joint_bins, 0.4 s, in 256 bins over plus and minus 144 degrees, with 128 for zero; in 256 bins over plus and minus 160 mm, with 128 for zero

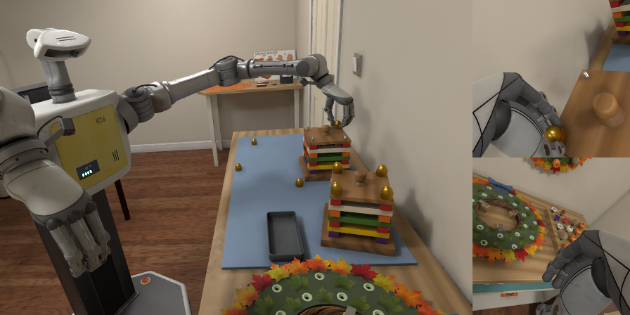R joints 94 95 -71 114 -96 76 -127, 544 -341 260, 0 0 -100, 98 -17 0, 30, tips 15 28 134, 25 73 135, 7 74 135, -11 74 132. L joints 75 81 -70 71 102 -56 -6, 730 578 171, 0 1 -100, -98 21 0, 18, tips 16 -33 134, 25 -68 135, 6 -68 135, -12 -63 132. Torso joints 650. Base. Camera 928 -536 558, -46 79 -42, 88 47 -8

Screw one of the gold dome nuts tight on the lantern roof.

128 128 128 128 128 128 128 74 128 128 128 128 128 128 128 128 128 128 128 128 129 120 136 108 138 112 95 11 127 137 131 129 121 130 128 125 129 128 128 128 128 128 128 128
